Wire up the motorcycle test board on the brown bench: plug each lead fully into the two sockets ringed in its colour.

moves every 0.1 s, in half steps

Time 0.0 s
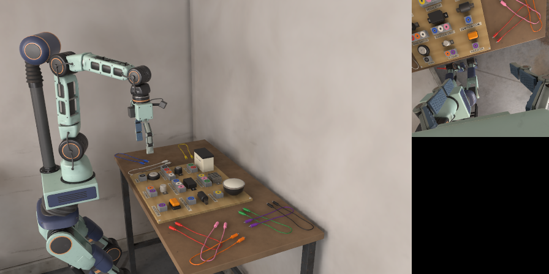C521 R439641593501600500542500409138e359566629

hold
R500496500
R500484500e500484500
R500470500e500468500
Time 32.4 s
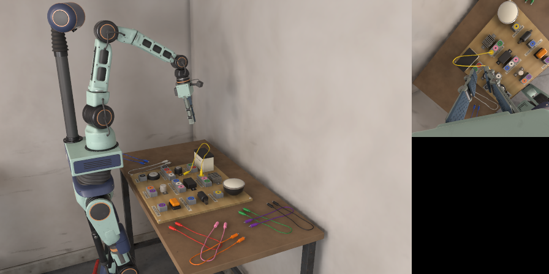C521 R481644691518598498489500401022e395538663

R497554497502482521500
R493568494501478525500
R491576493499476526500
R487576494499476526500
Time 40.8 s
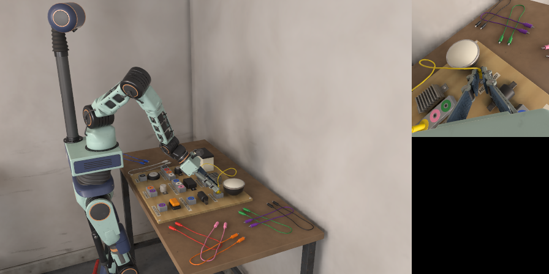C521 R508704630571570493490500400010e434579598

R497496499500500500511
hold
hold
R500500500
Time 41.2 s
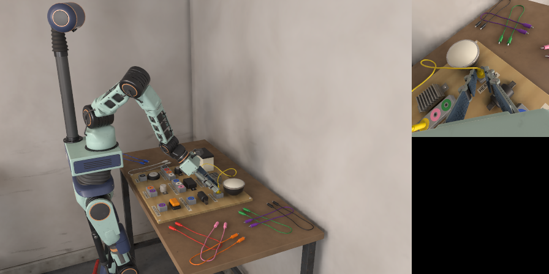C521 R507704629571570493490500400022e433579598

R500498500
R496494501
R490476502e484480502
R486450501e466452511
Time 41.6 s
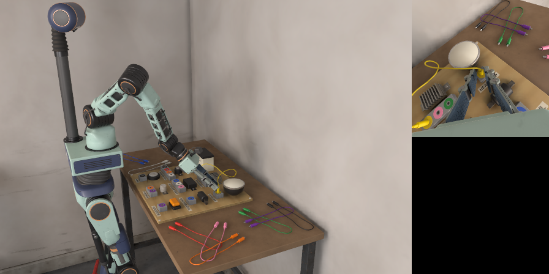C521 R506700630571570493490500400022e432576598

R483424500501500504500e447416540
R485408499501500513500e431388576
R489414500500500522500e432388606
R494432500501500525500e449408623
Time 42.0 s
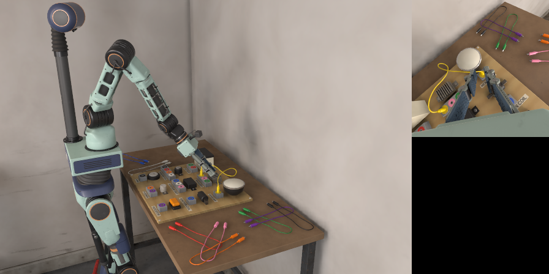C521 R503682630563578493490499400022e419555612

R494450502502500527500e470430632
R494474502502500523500e493458621
R499488503502500516500e508480602
R502488499500502511500e508490587
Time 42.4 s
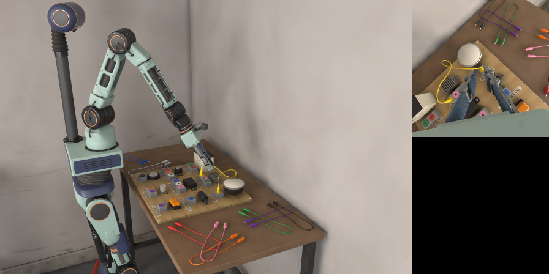C521 R502677630550586495490500400022e416545637

R503486501501502508500e510494580
R500492500502500510500
R499492498500500511500
R501492497499500520500
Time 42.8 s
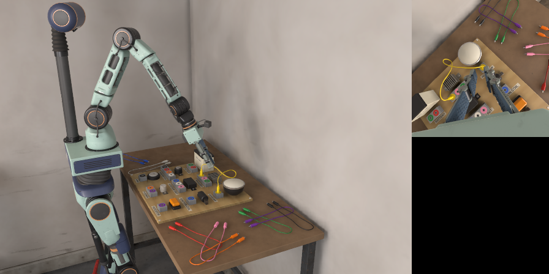C521 R502674631544590497490501400022e418545652

R499494498500500528500
R501498497500500532500
R502498495500502528500
R501498497501502519500
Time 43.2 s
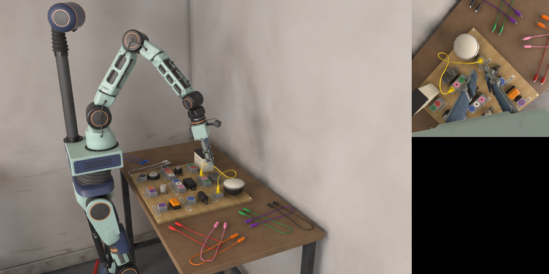C521 R503673630523597497490500401022e425549662

R500500500500500511500
hold
hold
R500500500500500500500
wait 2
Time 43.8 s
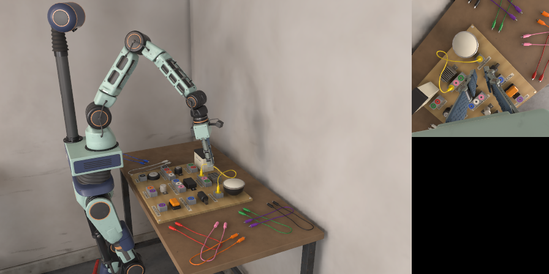C521 R503673630520598497490499400022e427551664

B500498500
B500495500
B500490500
B500486500
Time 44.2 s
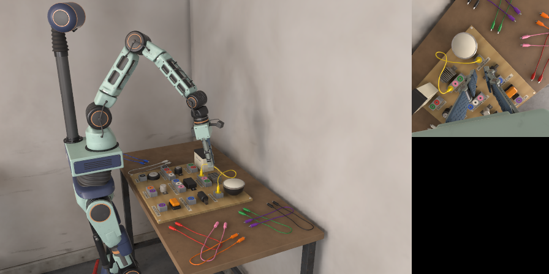C521 R503673629520598497490499400022e428551662

B500482501
B500478501
B500474501
B500471500
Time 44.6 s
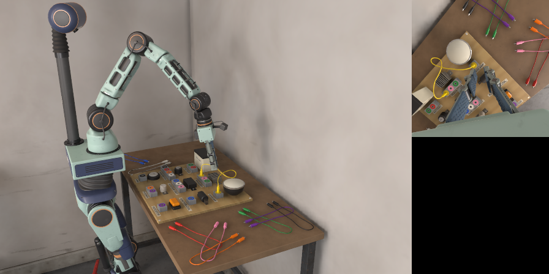C521 R507673620520598497490499400022e432551653

B500469500
B500466501
B500465501
B501464501
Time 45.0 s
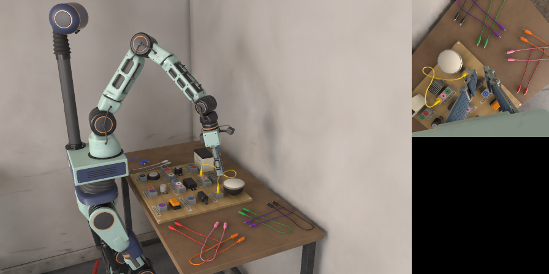C521 R514673607520598498491499400022e438551640

B501463501
B500462501
B500463500
B500464500
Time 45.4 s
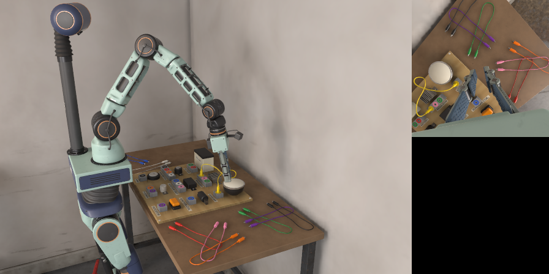C521 R521673593520598498491499400022e445551626

B500465501
B500466501
B500468501
B500471501
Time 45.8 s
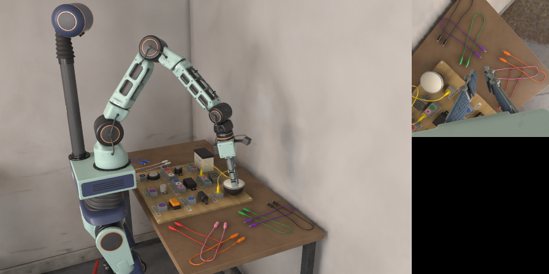C521 R527673580520598498491499400022e451551612

R500500500 B500475501
B500479500
B500482500
B500486500
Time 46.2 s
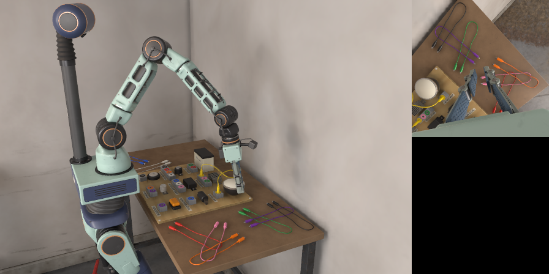C521 R531673571520598498491499400022e455551603

B500491500
B500495500
hold
hold
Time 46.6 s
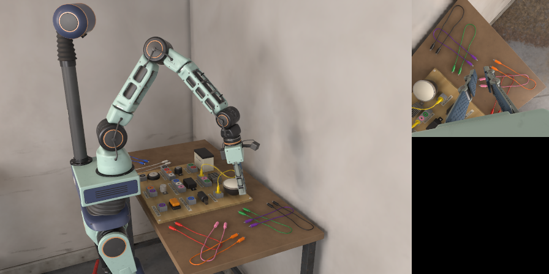C521 R533673568520598498491499400022e456551601

hold
hold
R500500500501496502500
R499500503500486504500
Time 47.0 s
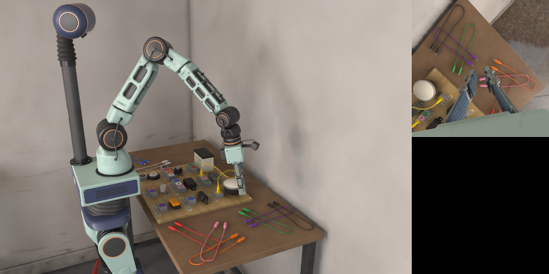C521 R532673569520598498492500400022e457551601

R496500506500476506500
R488500520499468509500
R483498533500464511508
R473498547498462511500
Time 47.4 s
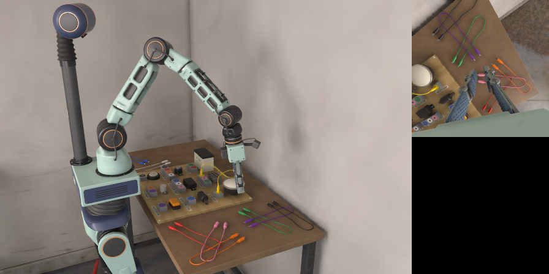C521 R530673573513599501515499401023e457551600

R468500555497462510500
R466500561497462510500
R466500561496462512500
R466500561496462512500
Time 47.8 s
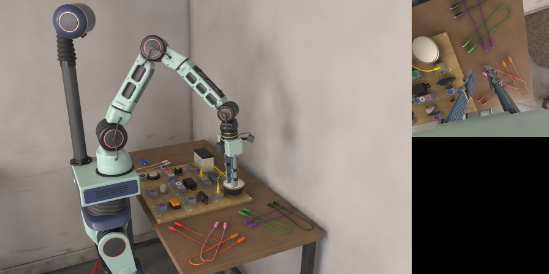C521 R523673585505600501543499410030e453549603

R468500560495464510500
R466500561495464508500
R468500560493464509500
R466500562493462509500
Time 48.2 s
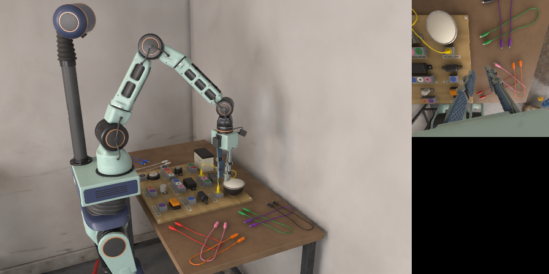C521 R516673599498600497566499425030e449548607

R466500562492462507500
R464500563492462507500
R466498562492462507500e481500529
R466498561491464505500
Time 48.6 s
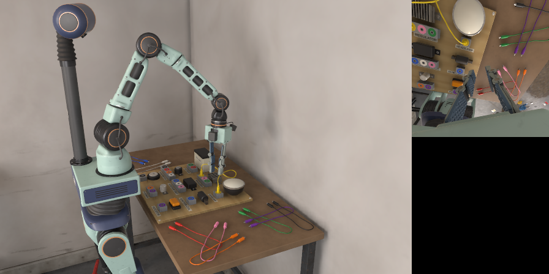C521 R508673612495599490585499447030e445547612

R464500563491462505500
R466500562491464505500
R466500562491464504500
R464500563491462504500
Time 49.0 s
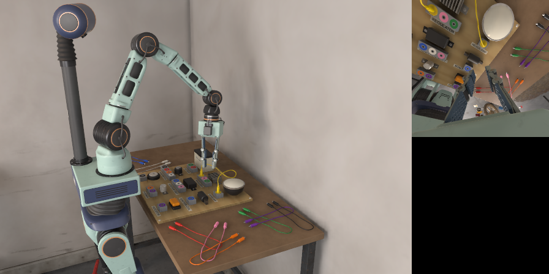C521 R501672626496598481596499473030e441547618

R464500563490462502500
R464500563490464502500
R464500563490464502500
R463502564489462500500
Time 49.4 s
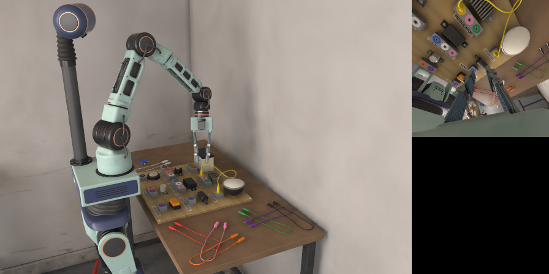C521 R493672640501596472600499502030e436548624

R463502564489462500500
R462500562489464498500
R463500564490464497500
R463500564490462497500e470508533
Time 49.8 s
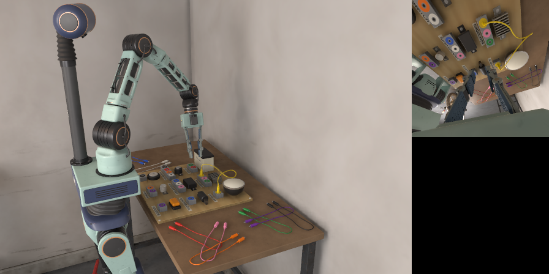C521 R485672655511593466596499529030e431549630

R464500561490462497500
R463500564492462495500
R462502562492462495500
R460502563492462495500
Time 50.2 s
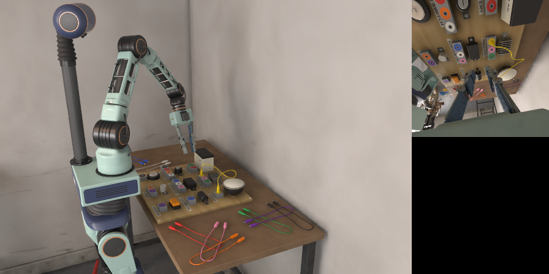C521 R476673668525590464583499556030e425552637

R462500562491464493500
R462500562493462492500
R462502562493462492500
R461502560495462491500
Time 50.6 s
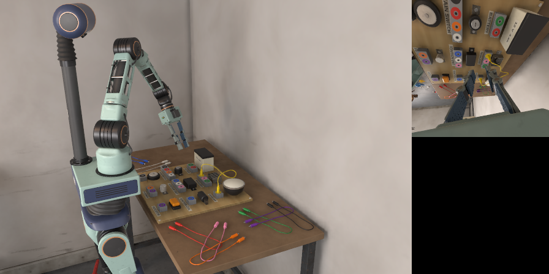C521 R469673680538587467566499575030e419554643

R463502559495462491500
R463500559495464491500
R461500560496464491500
R461500560496462491500
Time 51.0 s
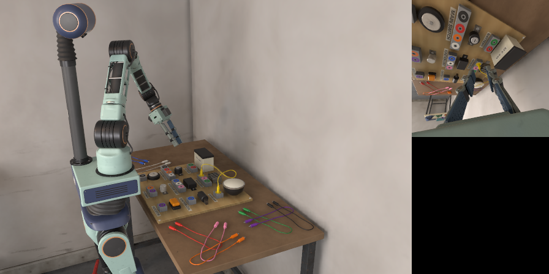C521 R460673695553582477540500592030e412557647

R461500560496462491500
R463502559498462490500e461512511
R461504560500462489500
R459514561500462489500
